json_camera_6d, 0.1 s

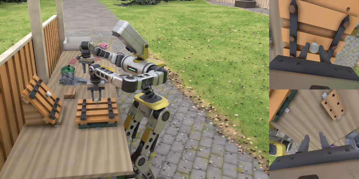R -365 -134 2018, -1 93 37, -93 -14 34, 34. L -251 64 1730, -1 93 37, 99 -5 14, 34. Base. Camera 818, 1 -93 -37
{"right": {"position": [-0.365, -0.134, 2.018], "rotation": [-0.369, 0.339, -0.866, -0.930, -0.144, 0.339], "gripper": 0.034}, "left": {"position": [-0.251, 0.064, 1.730], "rotation": [-0.142, -0.368, 0.919, 0.990, -0.045, 0.135], "gripper": 0.034}, "base": [0.000, 0.000, 0.000]}

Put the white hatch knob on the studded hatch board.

{"right": {"position": [-0.366, -0.134, 2.018], "rotation": [-0.369, 0.339, -0.866, -0.930, -0.144, 0.339], "gripper": 0.034}, "left": {"position": [-0.251, 0.075, 1.734], "rotation": [-0.141, -0.367, 0.919, 0.990, -0.043, 0.134], "gripper": 0.001}, "base": [0.000, 0.000, 0.000]}
